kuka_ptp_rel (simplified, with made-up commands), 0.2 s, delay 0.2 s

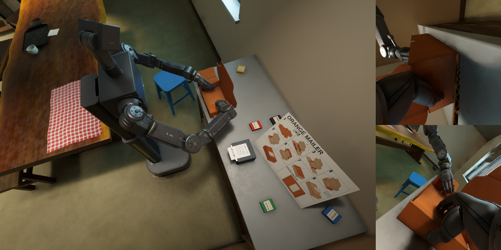R joints 47 30 -58 70 97 -64 -72, 529 -92 65, 0 15 -99, 0 99 15, 51, tips 13 8 104, 18 73 105, 4 71 105, -10 71 102, -23 73 92. L joints 18 37 -45 92 50 -18 -80, 554 130 37, 83 3 -56, -4 100 0, 0, tips 13 -38 102, 19 -48 103, 4 -48 101, -10 -64 102, -23 -66 92. Torso joints 831. Base. Camera 305 -661 1119, -1 45 -89, 95 -27 -14

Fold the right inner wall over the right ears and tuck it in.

R: PTP_REL {A1 -0.02, A2 0.03, A3 0.03, A4 -0.02, A5 0.02, A6 -0.02, A7 -0.06}
R: GRIP(50.7)
